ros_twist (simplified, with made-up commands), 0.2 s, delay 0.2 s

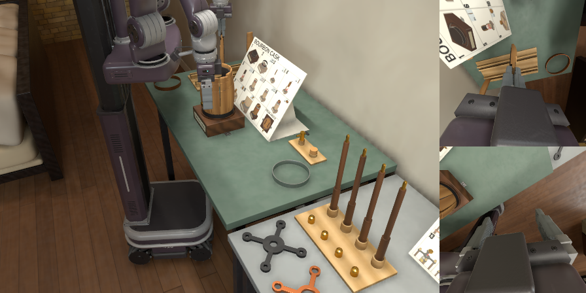R 249 -402 1109, 0 0 -100, 0 -100 0, 94. L 320 217 1077, 0 1 -100, -99 12 0, 6. Base. Camera 264 -1421 1684, 1 80 -60, 100 -4 -4

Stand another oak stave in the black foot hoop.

right_twist: {linear: {x: 0.000, y: 0.000, z: 0.000}, angular: {x: 0.00, y: 0.00, z: 0.00}}
right_gripper: {position: 0.094}
left_twist: {linear: {x: -0.031, y: -0.206, z: -0.002}, angular: {x: 0.00, y: 0.00, z: -1.69}}
left_gripper: {position: 0.000}
cmd_vel: {linear: {x: 0.000, y: 0.000}, angular: {z: 0.00}}
